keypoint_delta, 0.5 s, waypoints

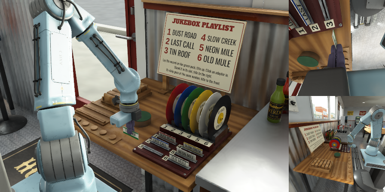R -66 575 897, 0 100 0, -65 0 -76, 0. Base. Camera 647, -1 44 90, 100 3 0

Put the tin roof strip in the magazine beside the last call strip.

R552503454497501495503501502 B500500500
